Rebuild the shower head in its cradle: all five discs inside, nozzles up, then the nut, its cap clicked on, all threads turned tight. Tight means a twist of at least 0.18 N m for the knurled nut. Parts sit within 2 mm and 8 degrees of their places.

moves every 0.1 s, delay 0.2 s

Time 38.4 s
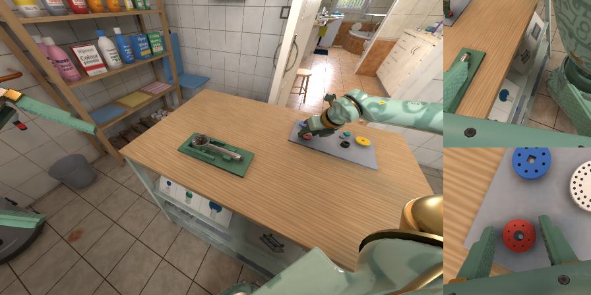C546 R587602370494587549599500511050e627536283 L450539278581559506477540411110e375555230

hold
hold
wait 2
R500490500
R498479500
R487470498500497501500
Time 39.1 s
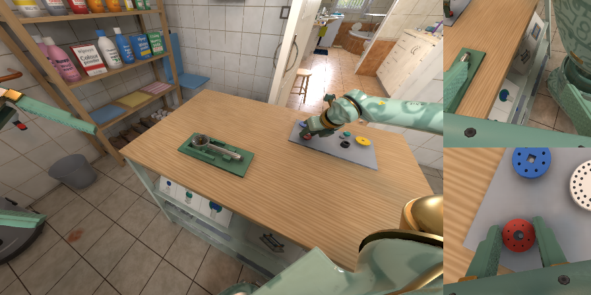C546 R587602370495587549599500511037e627536283 L450539278581559506477540411110e375555230

R473468497499494501500
R460474496499492500500
R451483495500490500500
R447490494500489500500
R445494494500489500500
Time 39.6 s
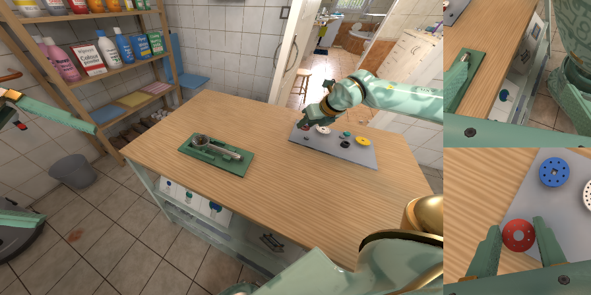C546 R577589369491587548598500518037e626536284 L450539278581559506477540411110e375555230

R445497494500489501500
R445499494500489501500
R446500493499489500500e476512530
R445500493500489500500
R445499494500489501500
